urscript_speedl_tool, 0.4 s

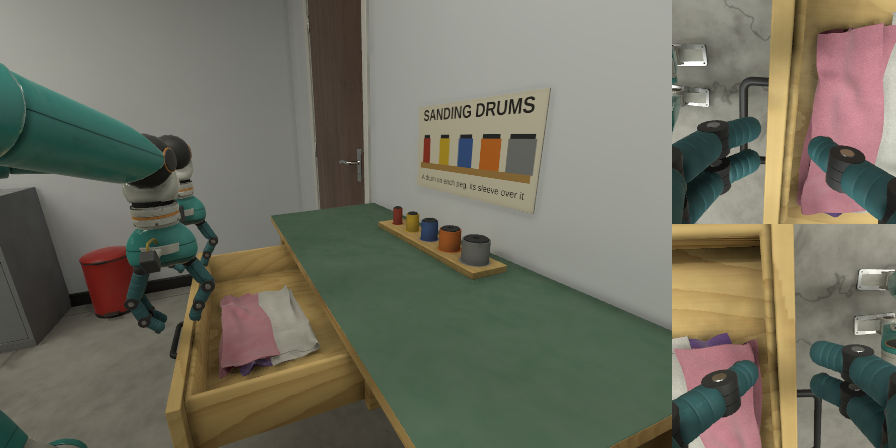R -258 260 427, 0 100 -1, -94 -1 -35, 32, tips 0 -25 145, 12 24 146, -12 24 146. L -330 260 642, 1 100 0, 94 -1 34, 30, tips 0 24 145, 12 -23 147, -12 -23 146. Base. Camera 1160, -1 28 96, 100 5 0

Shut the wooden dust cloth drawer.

speedl(in_tool([0.000, 0.000, 0.000, 0.00, 0.00, 0.00]), a=5) # right
rq_move(190) # right
set_thumb([0.000, 0.000, 0.000]) # right
set_index([0.000, 0.000, 0.000]) # right
set_middle([0.000, 0.000, 0.000]) # right
speedl(in_tool([0.000, 0.000, 0.000, 0.00, 0.00, 0.00]), a=5) # left
rq_move(195) # left
set_thumb([0.000, 0.000, 0.000]) # left
set_index([0.000, 0.000, 0.000]) # left
set_middle([0.000, 0.000, 0.000]) # left
set_base([-0.137, -0.101, 0.006])
